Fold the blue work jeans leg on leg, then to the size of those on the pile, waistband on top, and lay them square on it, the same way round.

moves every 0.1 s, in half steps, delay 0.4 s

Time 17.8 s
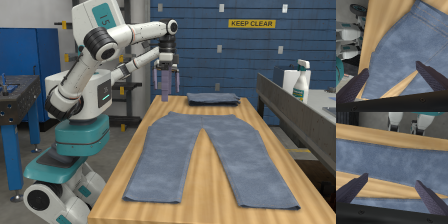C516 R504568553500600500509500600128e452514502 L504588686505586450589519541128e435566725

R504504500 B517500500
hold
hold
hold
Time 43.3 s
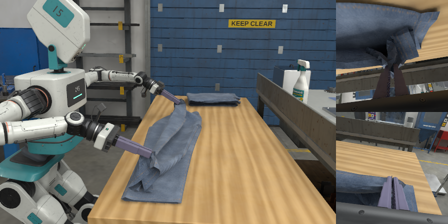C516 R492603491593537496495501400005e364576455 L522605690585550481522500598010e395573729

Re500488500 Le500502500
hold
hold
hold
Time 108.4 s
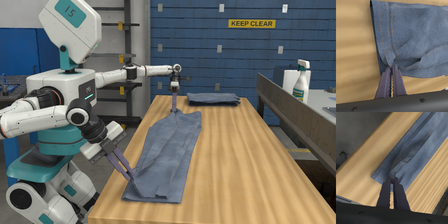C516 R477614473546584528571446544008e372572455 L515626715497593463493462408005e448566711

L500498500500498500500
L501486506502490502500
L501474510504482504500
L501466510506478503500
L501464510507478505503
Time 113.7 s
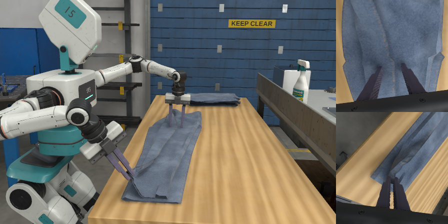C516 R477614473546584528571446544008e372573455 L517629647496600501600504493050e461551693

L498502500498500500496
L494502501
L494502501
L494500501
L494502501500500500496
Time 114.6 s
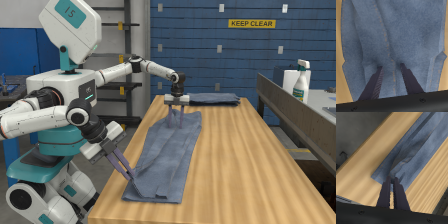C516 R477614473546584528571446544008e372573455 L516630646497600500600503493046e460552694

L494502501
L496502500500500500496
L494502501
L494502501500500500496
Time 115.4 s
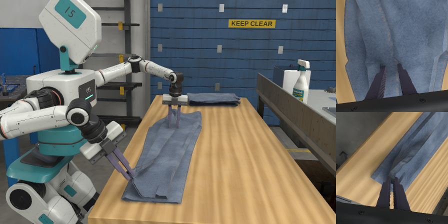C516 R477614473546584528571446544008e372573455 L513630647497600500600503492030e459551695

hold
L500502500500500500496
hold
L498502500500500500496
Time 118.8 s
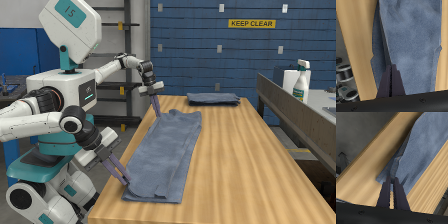C516 R474618473548583530570443543008e367574456 L493615649527596498596473493003e437550715

R498504500 L484516502499500492500
R498504500 L484516502499500494500
L486514501499500494500
R500504498 L490512501499500494500
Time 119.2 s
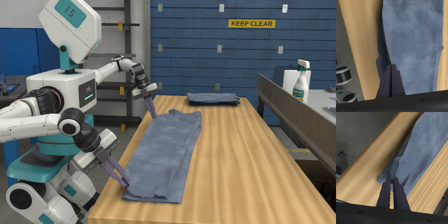C516 R473620473549582530570443543008e366574456 L488618650535594498593465493003e432554719

hold
L498502500
hold
hold
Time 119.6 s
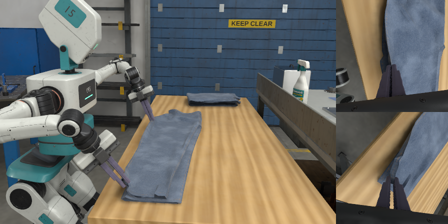C516 R473620473549582530570443543008e366574456 L485621650540592497591460493003e429557721

R496504500502500498500 L500504500500500500490
R492510499 L500508500
R490516497504500496500 L498512500
R490518497504500496500 L498512500
R490516497502500496500 L498512500e498496500
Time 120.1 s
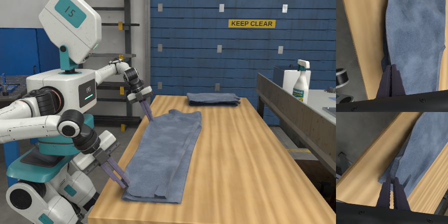C516 R473621473549582530570443543008e366574456 L485622650540591497591460493003e428558722

R492512497502500496500 L498510500
R496506498 L500504500
hold
hold
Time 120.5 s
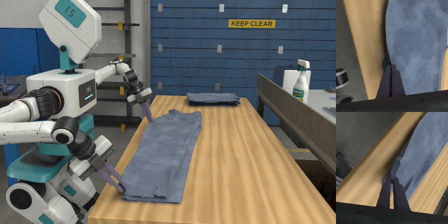C516 R471624472551580532568440542008e362575457 L484624650540591497591460493002e428559722

R500500500500500500520 L500500500500500500523
hold
hold
hold
hold
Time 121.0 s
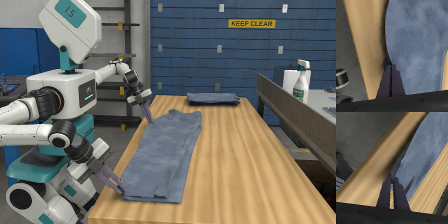C516 R470625472553579532567438541008e360575458 L484625650540591497591460493002e428558722

hold
hold
hold
R496496498 L498492500
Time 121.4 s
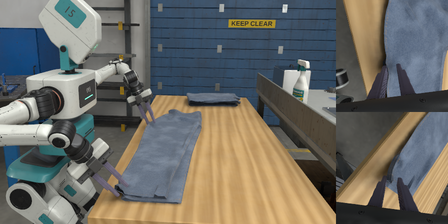C516 R470625472553579532567438541028e360575458 L484625650540591497591460493025e428558722

R487488493500500502500 L494476503500500502500
R481476490498500502500 L494458505501500506500
R479470488498500502500 L495448507501500508500
R481464488498500504500 L499444510501500508500
R486458483497500506500 L504440516501502510500
R496456482495500507500 L510438521501504512500
R502456482495500509500 L517440526501506514500
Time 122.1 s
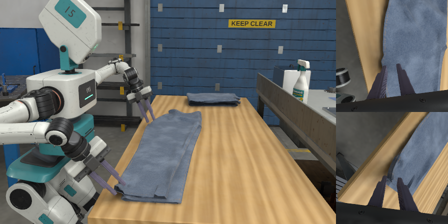C516 R468622470552579532568439542028e358575459 L483620651539592497592461493025e427557722

R508456481495500509500 L523444532503506514500
R514456482495500509500 L532450535503508512500e507476491
R519460484495500511500 L536456537501510510500
R521464486495500511500 L538464538501510510500
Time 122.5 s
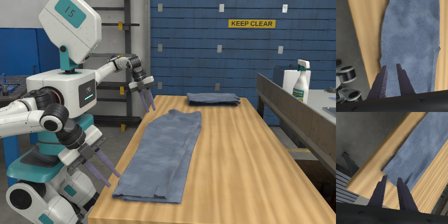C516 R465614467549582530570443543028e359575458 L484607654532595497594468491025e427554721

R525470487495500509500 L538472536503510510500
R525474487495500507500 L535476533503510508500
R523478490495500507500 L531482529503508506500
R521482494497500506500 L529486525503506506500
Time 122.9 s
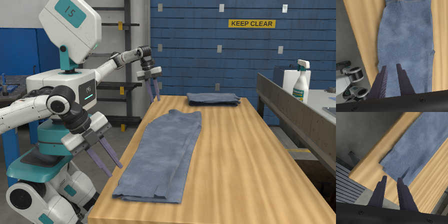C516 R467604463543586527574449545028e369573455 L490596661522597496596477485025e428550719

R516490496496500504500 L522492518502504504500
L509496509
hold
L500500500
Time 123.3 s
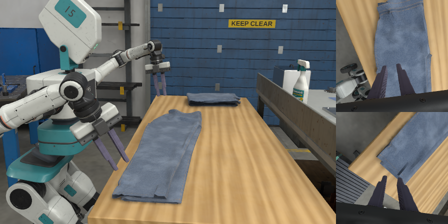C516 R472598461538590524576456547028e380570454 L498590669515599496596484477025e432547716

R502500500
hold
hold
R500500498
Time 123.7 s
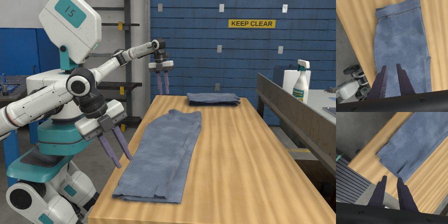C516 R474597460536591522577458548028e384570453 L501589671513599496596487476025e434546715

Re496494500 Le496494502
R500502500e492488501 L500502500e496490502
Re490486501 Le496488504
Re490482501 Le498488504
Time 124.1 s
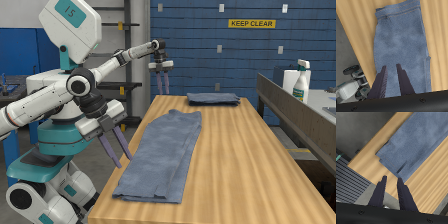C516 R475597460536591522577458548028e384570453 L501589671513599497596486476025e434546715

Re488478501 Le499486506
Re488474501 Le497482506
Re488472501 Le497480506
Re486468501 Le497478506
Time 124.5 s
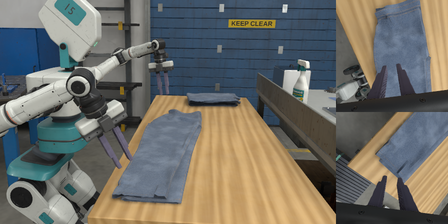C516 R475597460536591522577458548028e383568453 L501589671513599497596486476025e433544716

Re486466501 Le497476506
Re488466501 Le497476506
Re488466501 Le499476506
Re488462501 Le499472506
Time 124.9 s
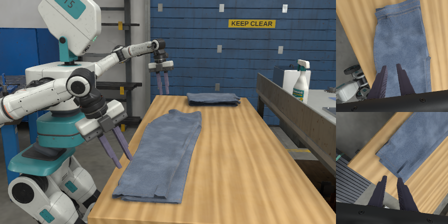C516 R475597460536591522577458548028e380562453 L501589671513599497596486476025e433540717

Re490458501 Le497470506
Re490456501 Le498470504
Re492458501 Le498470504
Re494460501 Le498470504
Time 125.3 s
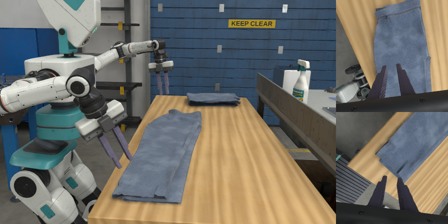C516 R475597460536591522577458548028e378555454 L501589671513599497596486476025e433535718

Re494458501 Le498470504
Re496458500 Le500468502
Re498460500 Le500468502
Re498464500 Le500472502
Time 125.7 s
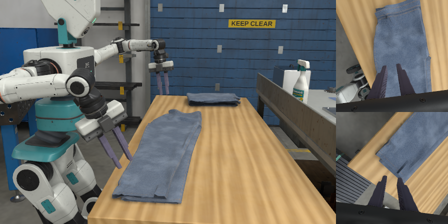C516 R474597460536591522577458548028e376545454 L501590671513599497596486476025e432528719

Re500468500 Le500478502
Re500474500 L500498500e500482502
R500498500e500480500 Le500484500
Re500484500 Le500486500
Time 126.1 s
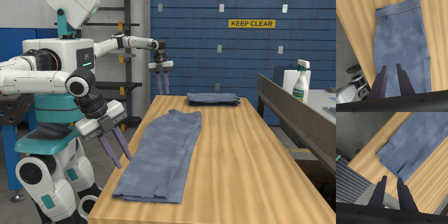C516 R475597460536591522577458548028e376536454 L501590671513599497596486476025e432521719

R500498500e500488500 Le500490500
Re500490500 L500498500e500492500
hold
hold
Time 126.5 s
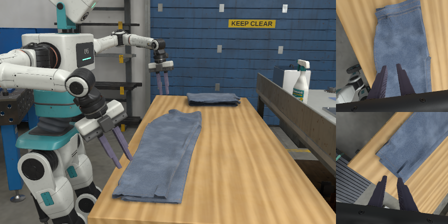C516 R474597460536591522577458548028e376530454 L501590671513599497596486476025e433517720

hold
R498500498
B501500502
R496500496 L498500504 B501500504
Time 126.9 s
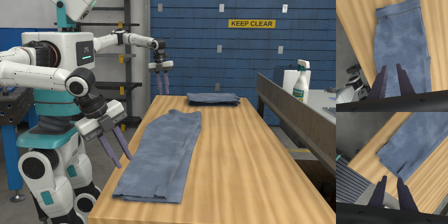C516 R474597460536591522577458548028e376528454 L501589671513599497596486476025e433515719

R494500497500502500500 L497500506 B501500506
R489498495 L495500507500498500500 B501500507
R486498495500502500500 L495498507 B501500509
R483500491500502500500 L497500506 B501500511
R481500489500504500500 L497500508500498500500 B502500513
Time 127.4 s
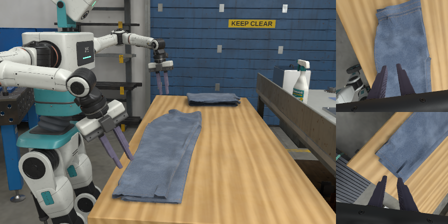C516 R475597460536591522577458548028e377528454 L500589672513599497596486476025e432515720

R477500488500504500500 L494500506 B503500514
R475500483500504500500 L494500506500498500500 B503500516
R471500481500506500500e470504505 L496500506e496500502 B502500517
R465498481500506500500e466506507 L496500506e496502502 B502500518
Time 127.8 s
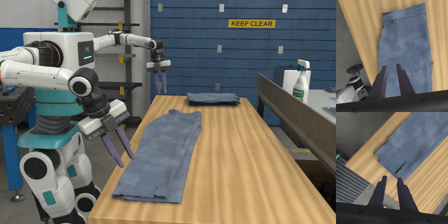C516 R476597461536591523576458549028e378528454 L497589677514599497597486480025e428516722

R464498479500506500500 L496500504 B503500519
R462502476500508500500 L496500504500498500500 B503500521
R460500476500508500500 L498500504 B503500522
R457500475500508502500 L496500504 B503500523
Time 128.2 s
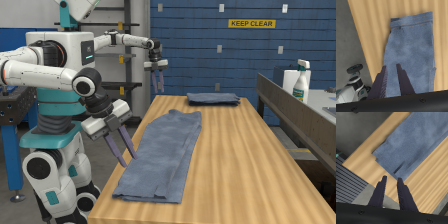C516 R478597462536591523576457550028e379528455 L493589684514599498598486486025e421517725

R455500472500508502500 L496500504 B504500523
R454500471500508500500 L498500502 B504500523
R450500470500508500500e451504514 B504500524
R451500471500508500500e452506516 L498498502500498500500 B503500524
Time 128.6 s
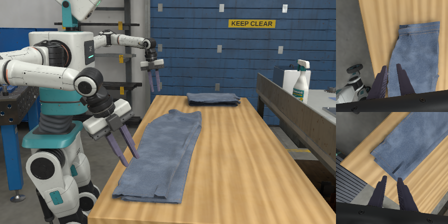C516 R479597463536590523575457550028e381528457 L487589692514599499599486494025e413517727

R451500470500510500500 B503500524
R452500469500510500500 B504500524
R450500470500510500500 B504500524
R450500469500510500500 B503500523
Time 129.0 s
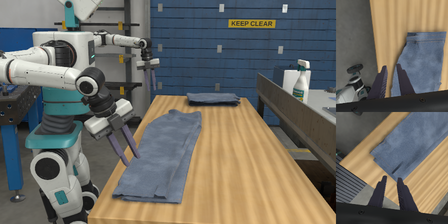C516 R480597464535591524575458551028e382528459 L481589700514599500599486501025e404518729

R451500468500508500500 B503501523
R451500469500508502500e462504517 L500500498 B503501522
R453500471500508502500 L502502498 B503500521
R456500471502510500500 L505500497500502500500 B503499520
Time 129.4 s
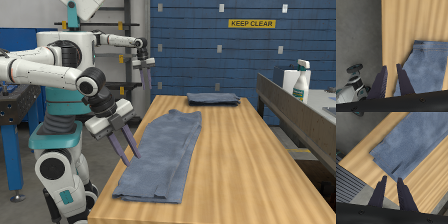C516 R480597464536590523575457551028e383528463 L474589707514599501599486509025e395518730

R456500470502510501500 L503498495 B503500519
R459500474500508500500 L503500497 B503500518
R461500476498506499500 L504502499 B503500517
R463500478500506500500 L504500499500502500500 B502500515
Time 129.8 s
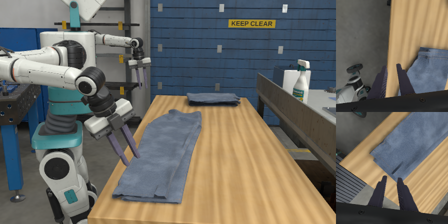C516 R479597464535591523575458551028e383528467 L468589712514599502598486515025e387518731

R467500479499506502500 L506498496 B502500513
R468500481499506502500e475504513 L506500496 B502500512
R472500482500506500500 L508500496 B502500511
R476502485500506500500 L507500498500502500500 B501500509
